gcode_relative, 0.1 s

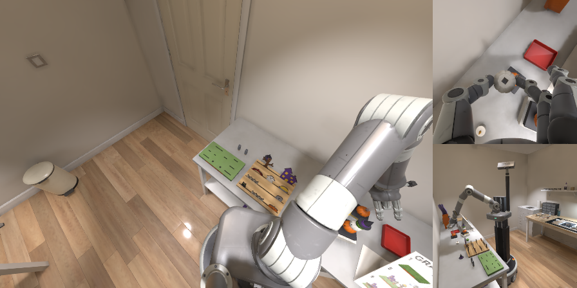R 430 -552 190, 9 -56 -82, -99 -16 -1, 42, tips 0 -34 176, 30 95 177, 0 31 178, -30 95 176. Base. Camera 11 174 960, 56 14 -81, 25 -97 0

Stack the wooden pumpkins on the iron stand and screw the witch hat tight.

G91 G1 X-0.7 Y-2.0 Z-0.6 A0.0 B0.0 C0.0 S26.7
